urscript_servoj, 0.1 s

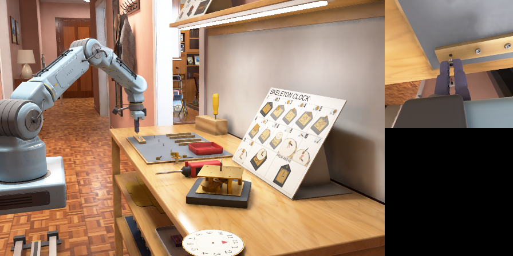R joints -52 56 -10 67 -8 67 22, 507 474 52, 0 1 -100, 0 -100 -1, 8. Torso joints 504. Base. Camera 171 -1254 387, 32 93 -19, 94 -33 0
servoj([-0.8992, 0.9843, -0.1751, 1.1729, -0.1388, 1.1641, 0.3886])
rq_move(228)
set_torso([0.504])
set_base([0.000, 0.000, 0.0000])

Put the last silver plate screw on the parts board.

servoj([-0.8963, 0.9961, -0.1736, 1.1672, -0.1362, 1.1574, 0.3891])
rq_move(255)
